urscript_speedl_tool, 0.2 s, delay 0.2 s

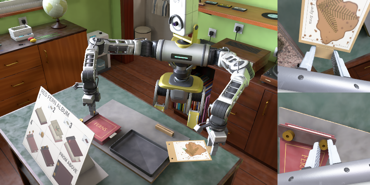R -234 814 1033, 0 100 0, 17 0 98, 19. L 314 792 757, 0 100 0, -6 0 100, 39. Base. Camera 1718, 0 56 83, 100 -1 0

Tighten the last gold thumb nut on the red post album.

speedl(in_tool([-0.001, 0.000, 0.001, 0.00, 0.00, 1.62]), a=5) # right
rq_move(185) # right
speedl(in_tool([0.000, 0.000, 0.000, 0.00, 0.00, 0.00]), a=5) # left
rq_move(184) # left
set_base([0.000, 0.000, 0.00])
